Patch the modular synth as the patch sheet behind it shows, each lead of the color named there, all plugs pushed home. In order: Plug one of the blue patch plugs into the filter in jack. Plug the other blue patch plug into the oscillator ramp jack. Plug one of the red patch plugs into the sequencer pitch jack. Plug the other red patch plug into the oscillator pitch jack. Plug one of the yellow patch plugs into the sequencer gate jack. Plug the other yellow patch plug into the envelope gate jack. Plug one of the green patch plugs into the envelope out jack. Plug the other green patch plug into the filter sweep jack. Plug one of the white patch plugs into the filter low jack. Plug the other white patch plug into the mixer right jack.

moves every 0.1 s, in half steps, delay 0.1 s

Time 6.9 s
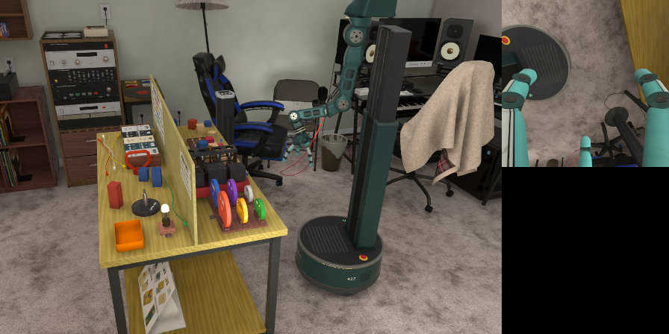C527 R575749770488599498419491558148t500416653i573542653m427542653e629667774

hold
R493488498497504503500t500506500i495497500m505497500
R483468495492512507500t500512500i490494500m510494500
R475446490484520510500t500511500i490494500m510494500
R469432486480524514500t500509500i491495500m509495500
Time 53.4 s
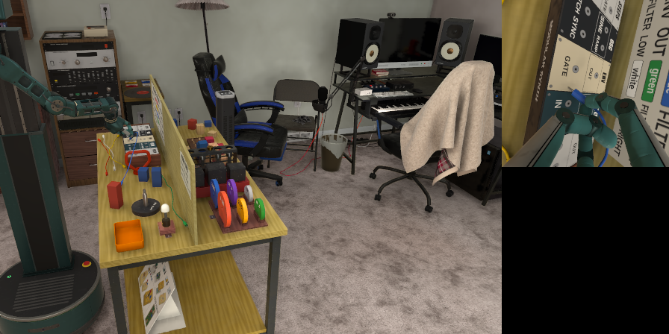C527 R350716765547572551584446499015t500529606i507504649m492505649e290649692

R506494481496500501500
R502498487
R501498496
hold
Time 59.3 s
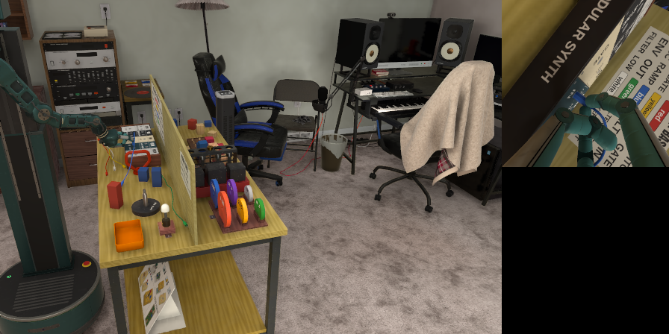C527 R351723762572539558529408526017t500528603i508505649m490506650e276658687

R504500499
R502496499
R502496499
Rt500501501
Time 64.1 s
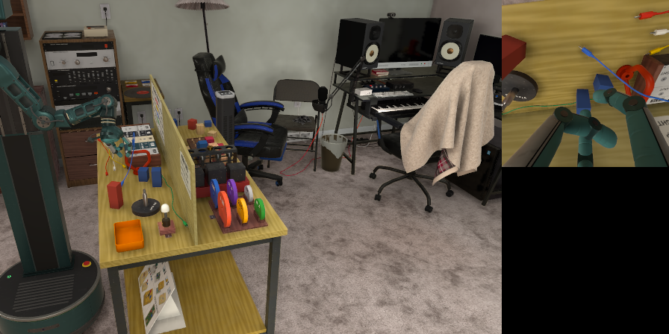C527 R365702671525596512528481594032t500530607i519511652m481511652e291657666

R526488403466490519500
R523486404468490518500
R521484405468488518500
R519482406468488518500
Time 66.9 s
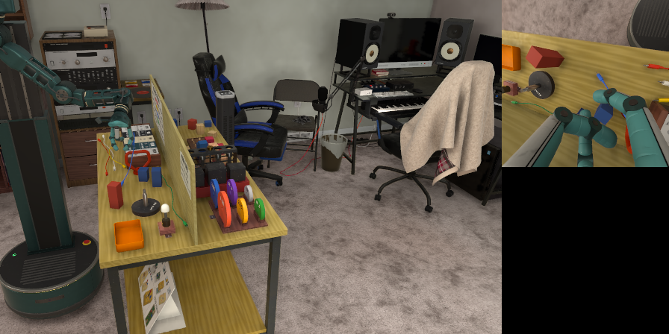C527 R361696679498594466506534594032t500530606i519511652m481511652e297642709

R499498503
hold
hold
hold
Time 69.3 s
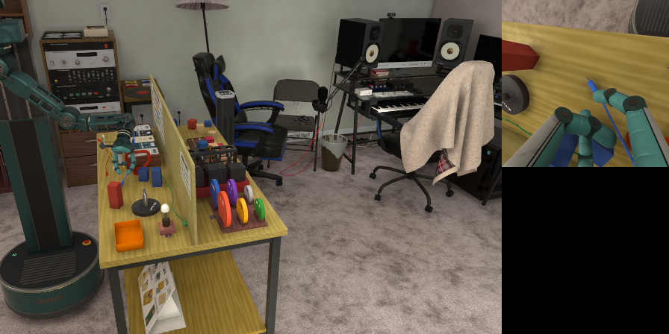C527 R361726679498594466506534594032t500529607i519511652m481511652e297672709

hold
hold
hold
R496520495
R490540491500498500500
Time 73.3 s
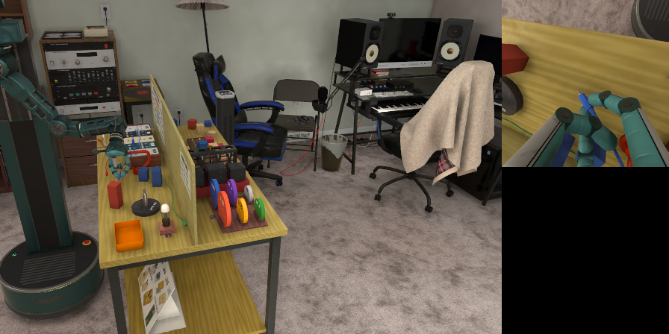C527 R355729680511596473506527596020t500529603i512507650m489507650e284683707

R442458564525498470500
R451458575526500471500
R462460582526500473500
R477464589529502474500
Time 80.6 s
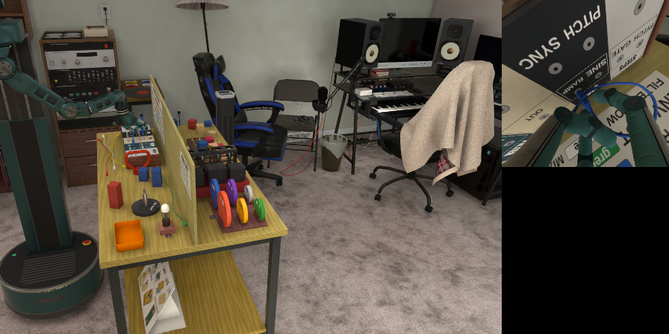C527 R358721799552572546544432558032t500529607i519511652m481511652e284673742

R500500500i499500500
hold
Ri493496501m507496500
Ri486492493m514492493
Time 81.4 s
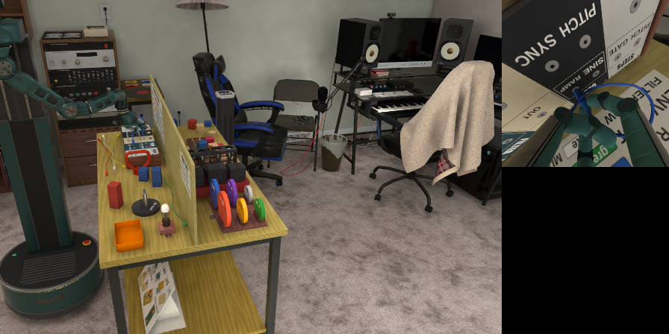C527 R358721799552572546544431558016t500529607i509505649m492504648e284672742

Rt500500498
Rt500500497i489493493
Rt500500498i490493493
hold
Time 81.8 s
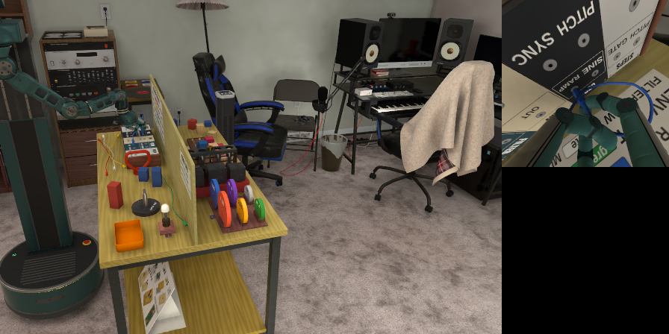C527 R358720799552572546544431558013t500529604i508504647m494503647e284672742

hold
Rt500500502i490494496m511494494
Ri487493491m512493491
Rt500500501
Rt500500498m512493490
Rt500499497
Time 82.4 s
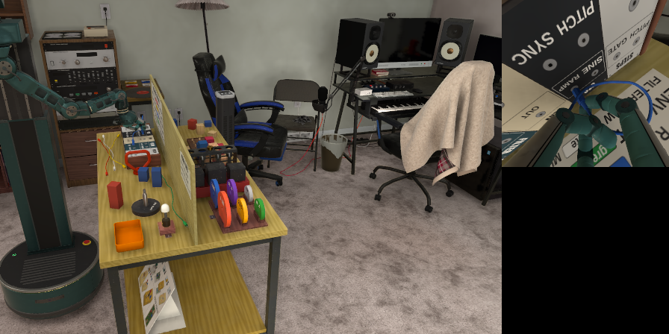C527 R358720800552572546544431558012t500529606i507504648m495503647e284672742

hold
Rt500500499i489493491
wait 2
R493506494
R493510494
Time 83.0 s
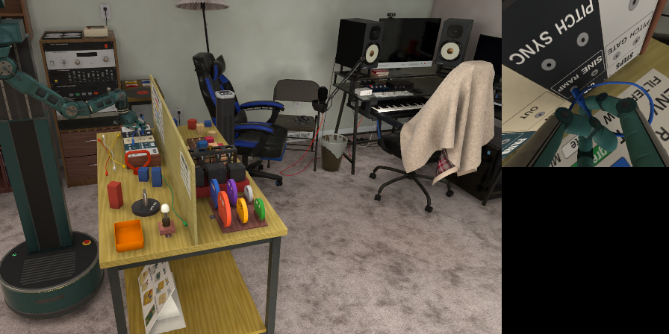C527 R358720800552572546544431558011t500529603i506504647m495503646e284672742

R493514492
R493516492
R493520492
R493522492
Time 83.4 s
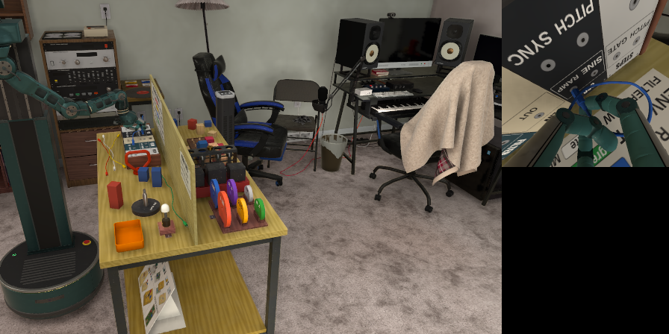C527 R359721800553571546543430557011t500529603i506504646m495503646e284672742

R493526492
R493528492
R492530490t500500501
R492534490
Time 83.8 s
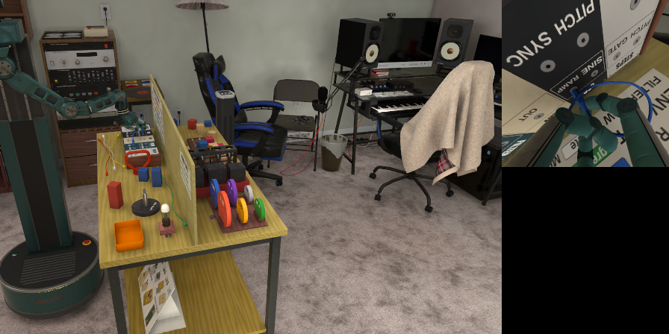C527 R359721800553570547543430557011t500529603i506504645m495503646e284672742

Rt500500502
hold
Rt500500502
hold
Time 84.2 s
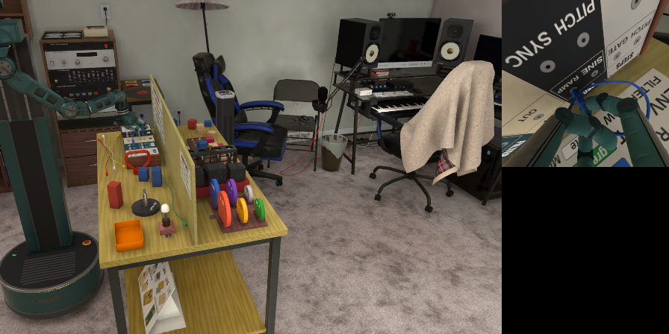C527 R359721800554570547542429557011t500529605i506504645m495503645e284672742

hold
R492536490
R492538490
R490536491
hold
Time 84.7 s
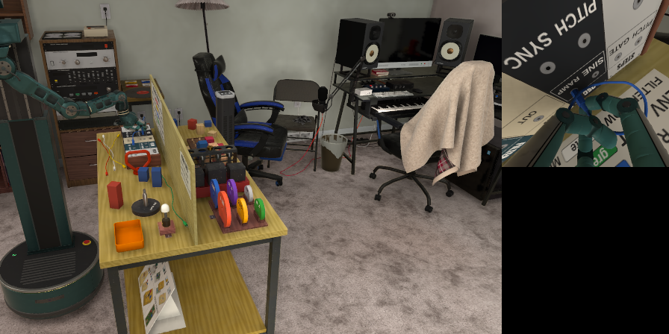C527 R359722800554570547542430557012t500529606i506504645m495503645e284672742

hold
hold
R490522489
R489512487
R490508489
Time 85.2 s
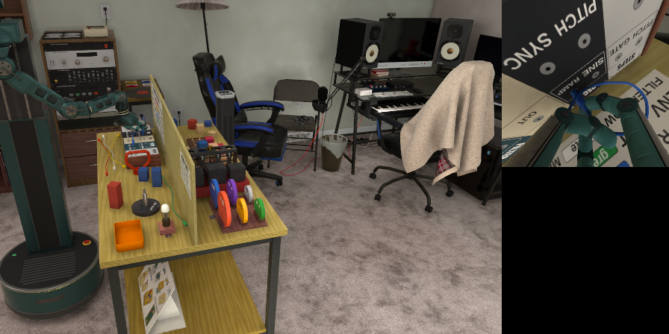C527 R359722800553571547543430557012t500529606i506504645m495503646e284672742

R490504489
hold
R490504489t500499497
Rt500500498
hold
Ri507504502m493504502
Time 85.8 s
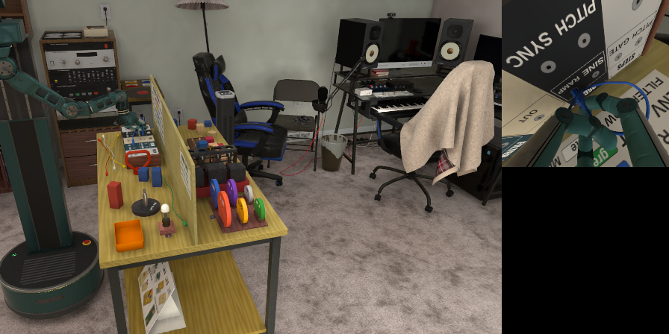C527 R359722800553572546543431558012t500529604i507504646m495503646e284672742

Rt500500501i506504499m494504499
Ri506504499m494504499
Rt500500502i506504499m494504499
Rt500500501i507504499m492505501
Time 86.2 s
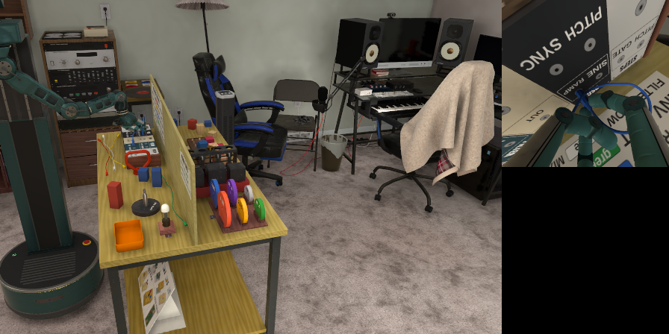C527 R357722799552572546544432558021t500529605i513508646m489507646e284673742

Rt500500498i508505504m492505504
Ri502501503m497502503
Ri497499502m501500503
Ri497498502m501499502
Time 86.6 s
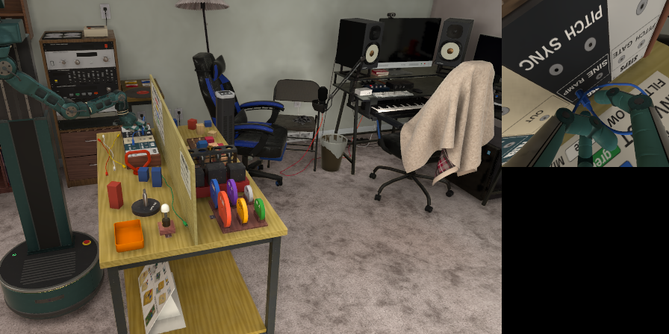C527 R358722799552572546544432558033t500529603i520511649m481511649e284673741

Rm500500503
Rt500500501i501500503
hold
Rt500500502
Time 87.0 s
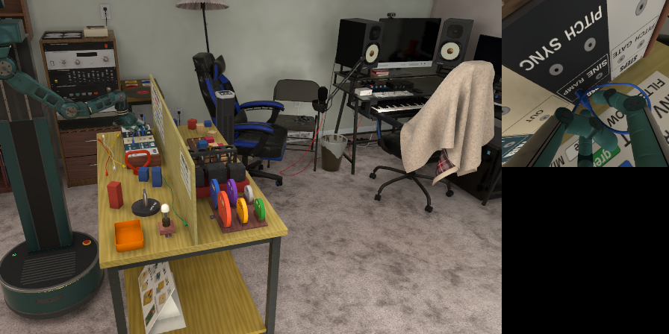C527 R358722799552572546544432558031t500529604i518510651m481511652e284673742

R497498499t500500502
R487482488t500500502
R472468476501500497500
R456462461505500496500
R441466449506500493500
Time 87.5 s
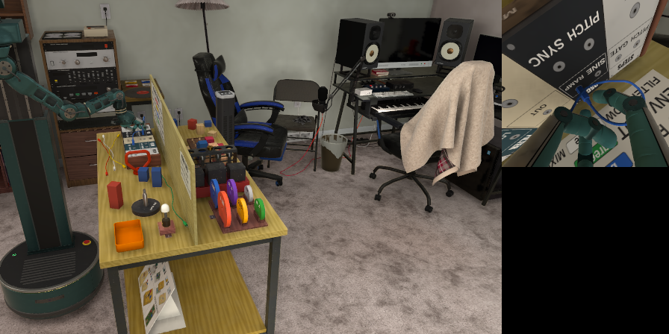C527 R355719797553572546544431558031t500529606i518511652m481511652e281676740

R434472443507500491500
R434482443507500491500
R444490452508500493500
R457496463506500493500
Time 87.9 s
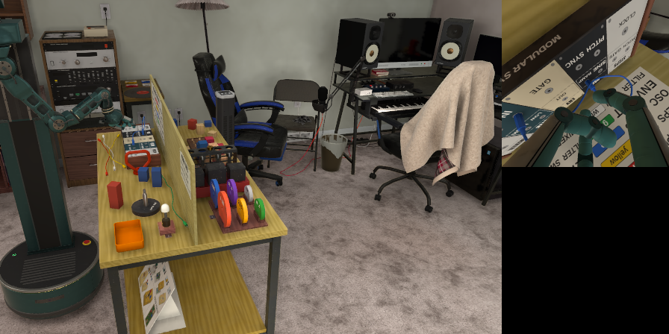C527 R343713786556566549540426554031t500529607i518511652m481511652e269687729

R475500479
hold
hold
hold
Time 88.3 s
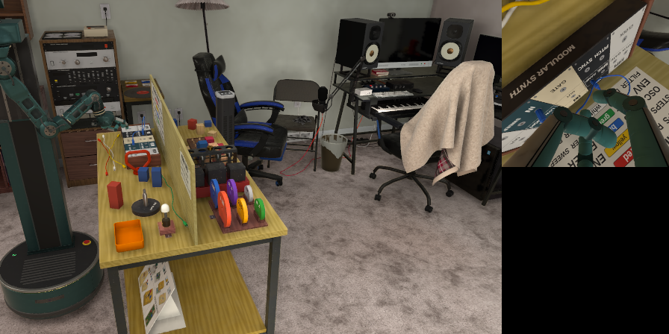C527 R337712781558563551538423552031t500529606i518511652m481511652e263691724

hold
R499504498507504506500
R498508494516508513500
R495512493520512520500
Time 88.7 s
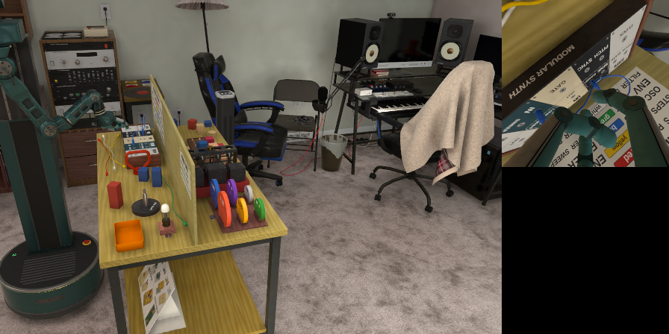C527 R337712781558563551539423551031t500529606i518511652m481511652e263691724

R490514497523514523500
R484516502522516526500
R479516506520516527500
R476516509519518529500
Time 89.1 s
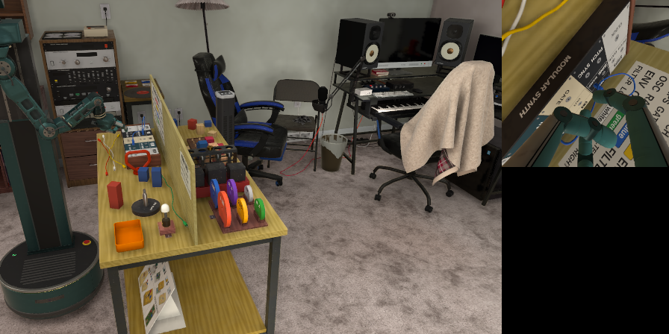C527 R335715780553564556555424534031t500529606i518511652m481511652e263692721

R474516511517518530500
R473514514515518531500
R471514515515518531500
R470514517514518531500
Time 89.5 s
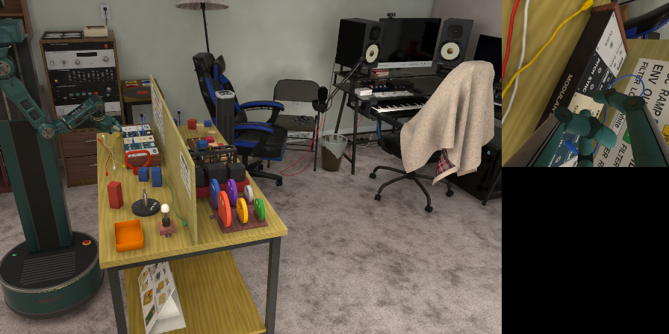C527 R329718783547567557574435517031t500529606i518511652m481511652e263692720

R470514517512516532500
R471512519508516533500
R470512517507516536500
R470512517507516536500
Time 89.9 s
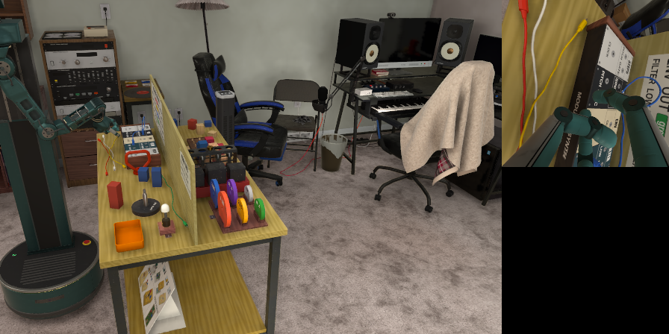C527 R323722786538572558588452502031t500529607i518511652m481511652e263692720

R472514517504516535500
R472512517502514535500
R472512517502514535500
R472510517502514535500
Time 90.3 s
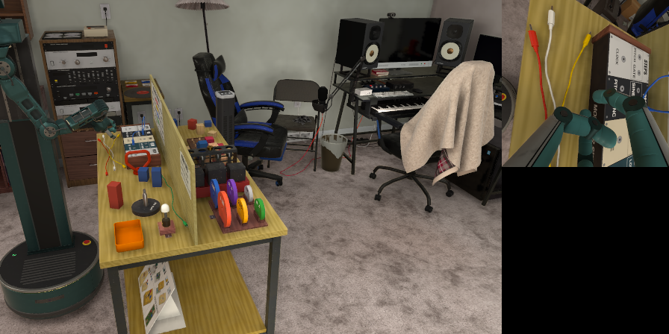C527 R317724790525579556597476490031t500529606i518511652m481511652e265691722

R474510516500514536500
R476510515500512536500
R477510513500512536500
R479508512500514536500
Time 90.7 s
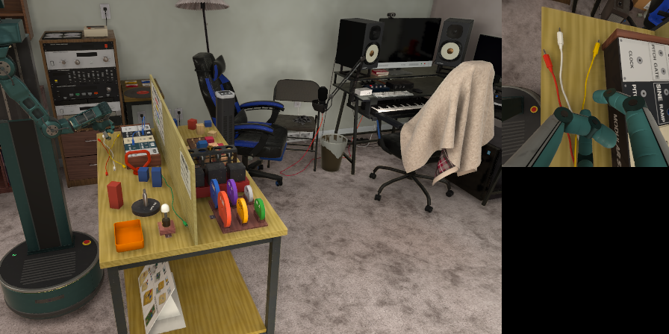C527 R311727793510583555598501481031t500529607i518511652m481511652e267690723

R479508512499514537500
R480508509499514537500
R482506509500514536500
R484506508500514536500
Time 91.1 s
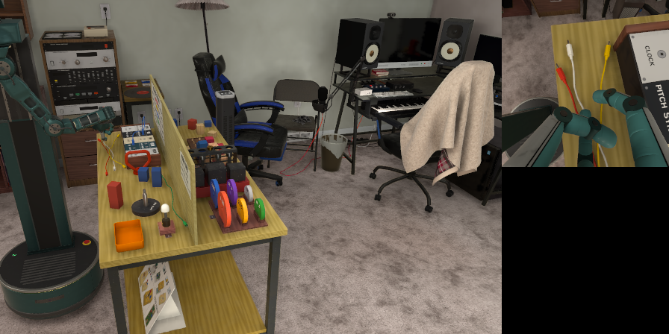C527 R306729795493584554592526471031t500529606i518511652m481511652e270688724

R484506508500514536500
R486506507500516536500
R488504509502516535500
R489504506502516533500
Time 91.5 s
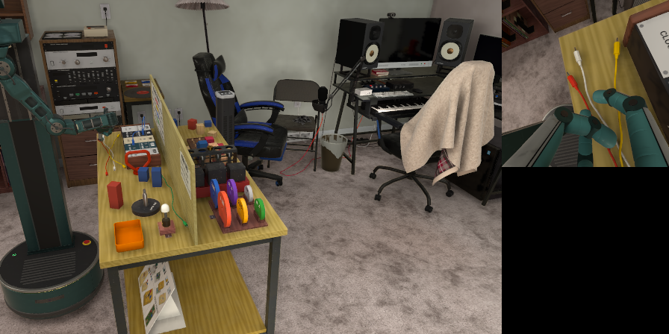C527 R302730797477580555579549462031t500529606i518511652m481511652e272687725

R489506506502516533500
R491506505500516536500
R493504505500516536500
R495504504501514532500
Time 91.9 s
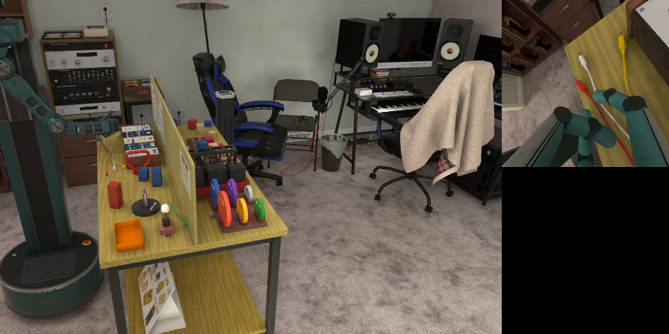C527 R299731799464572559559566454031t500529606i518511652m481511652e274686725

R494506502501512527500
R497504503502510523500
R498502501502508516500
R500500500502504510500
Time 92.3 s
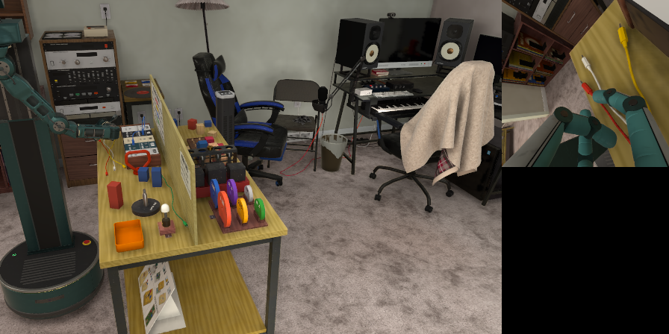C527 R298731799456564563540577450031t500529606i518511652m481511652e276685725

hold
R500500500500500500500
hold
hold
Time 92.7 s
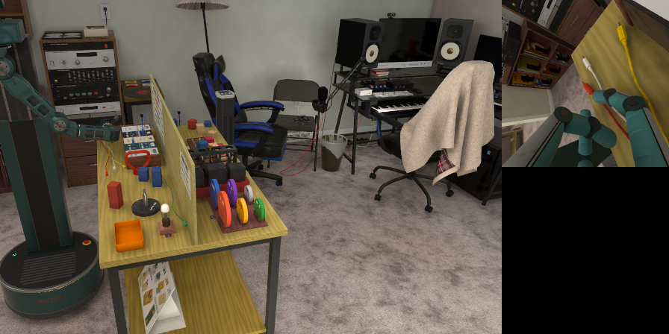C527 R298731799454561564535579450031t500529607i518511652m481511652e277685725

R487508517497500499500
R478516534495500498500
R475524537494498496500
R481526530494498496500
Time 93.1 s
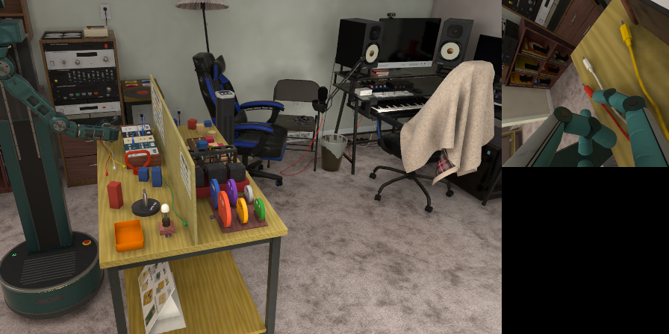C527 R296733803455563563536578449031t500529606i518511652m481511652e276685726

R488528519496500495500
R493526511
R497518503
Ri501501501
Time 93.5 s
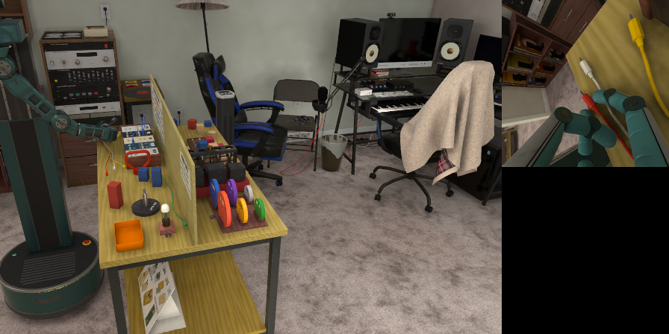C527 R293738807456566561539575447031t500529607i517510651m481511652e276683730

hold
hold
Rm499501501
Ri489494496m499500500
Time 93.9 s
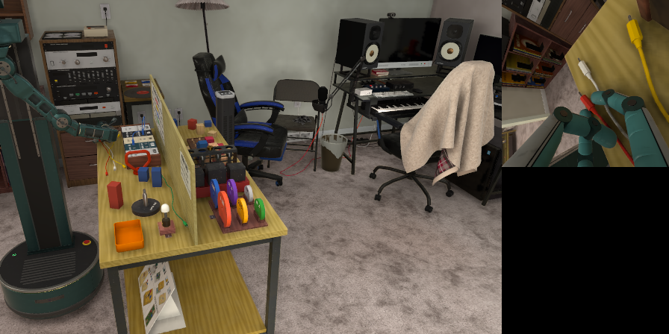C527 R294739807457566562539575447029t500529606i516509651m482511652e277683730

Ri487492492
R496506499i487492492m501499500
Ri487493491m510494497
Ri488493490m511494495
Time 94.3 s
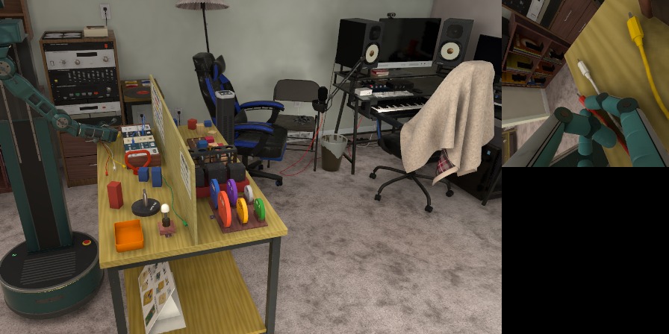C527 R293739807456566561539575447020t500529606i506503645m483510651e277683730

Ri489493490m510494496
Rt500500497i489494489
Ri490494488
Ri491495488
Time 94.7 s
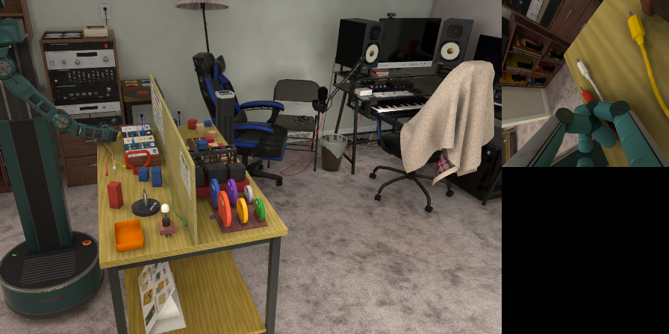C527 R293740807456566561539575447015t500529606i491495633m492504648e277683730

Ri492495488
Ri493496488
Rt500500501i493496489
Rt500500502i493496489
